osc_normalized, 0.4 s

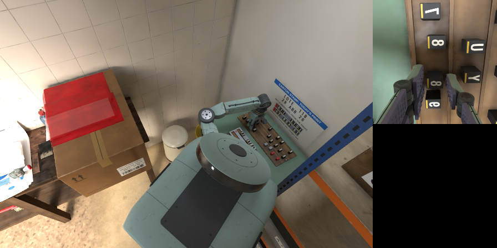R 733 75 34, 0 0 -100, 89 -45 0, 30. Base. Camera -184 -56 1209, 45 35 -82, 62 -79 0

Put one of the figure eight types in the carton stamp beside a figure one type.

[-0.003, -0.002, -0.003, 0.000, 0.000, 0.000, 0.72, 0.000, 0.000, 0.000]
